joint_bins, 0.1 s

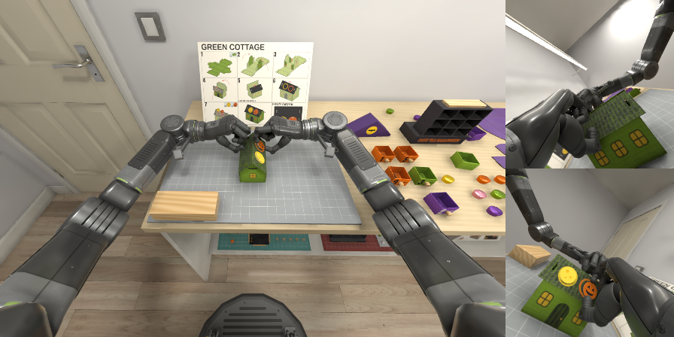R joints 55 20 -35 65 119 -71 -75, 552 -20 86, -1 72 -69, 0 69 72, 15, tips 17 25 107, 17 67 108, 7 44 67, -10 41 59, -21 40 54. L joints 56 22 -42 64 130 -68 -81, 552 11 95, 0 -79 -62, 1 62 -79, 0, tips 17 -24 106, 19 -35 72, 6 -43 74, -10 -40 66, -22 -39 59. Torso joints 257. Base. Head 0 45. Camera 110 0 493, 65 0 -76, 0 -100 0

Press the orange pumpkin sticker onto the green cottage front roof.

128 128 128 128 128 128 128 2 128 128 128 128 128 128 128 128 127 128 129 127 128 128 128 128 128 128 128 128 128 128 0 128 128 128 128 128 128 128 128 128 128 128 128 128 128 128 128 128 128 128 128 128
